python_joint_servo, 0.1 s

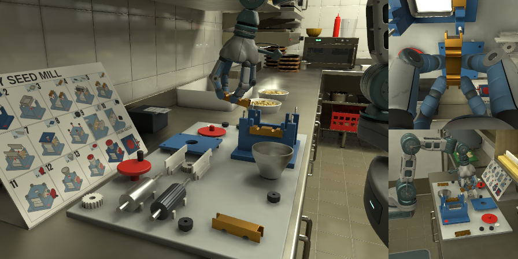R joints 61 -67 4 103 3 61 -39, 528 -116 1035, 20 0 -98, 72 68 14, 31, tips 0 -24 157, 25 0 157, 0 25 156, -24 0 156. Torso joints 572. Base. Camera 308 717 1199, 35 -89 -30, -93 -37 1
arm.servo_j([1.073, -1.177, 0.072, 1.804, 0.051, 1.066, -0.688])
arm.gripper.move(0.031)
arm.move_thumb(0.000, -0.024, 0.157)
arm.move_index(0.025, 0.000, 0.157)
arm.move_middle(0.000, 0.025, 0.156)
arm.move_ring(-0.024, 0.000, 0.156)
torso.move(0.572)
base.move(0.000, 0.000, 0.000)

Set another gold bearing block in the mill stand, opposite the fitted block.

arm.servo_j([1.177, -1.169, 0.044, 1.830, -0.003, 1.140, -0.758])
arm.gripper.move(0.016)
arm.move_thumb(0.000, -0.011, 0.151)
arm.move_index(0.003, 0.000, 0.147)
arm.move_middle(0.001, 0.005, 0.147)
arm.move_ring(-0.006, 0.000, 0.147)
